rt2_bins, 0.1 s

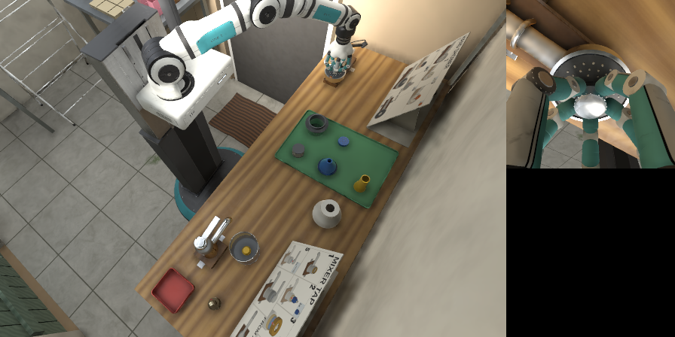R 450 603 84, 0 0 -100, -32 -95 0, 27, tips 0 -22 145, 20 -6 145, 12 17 146, -13 17 146, -20 -7 146. Base. Camera 721 -396 1066, -30 33 -90, 84 54 -8

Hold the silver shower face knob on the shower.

0 128 127 129 128 127 129 236 128 126 130 131 128 130 130 131 130 126 132 130 125 126 130 128 128 128
